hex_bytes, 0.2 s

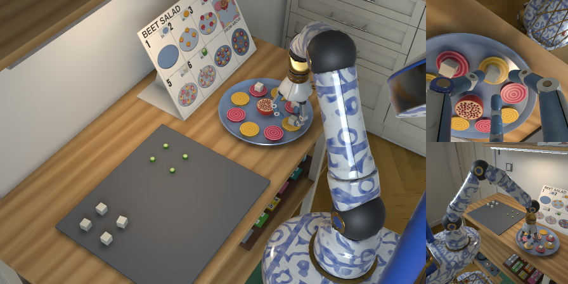R 232 1071 1054, 0 100 0, -56 0 -83, 41, tips 0 -29 147, 25 13 147, -25 13 146. Base. Camera 1127, 0 75 66, 100 0 0

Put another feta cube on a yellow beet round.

7619BD7767EC80B7D0B0F8008008008008008008048137FE800800800
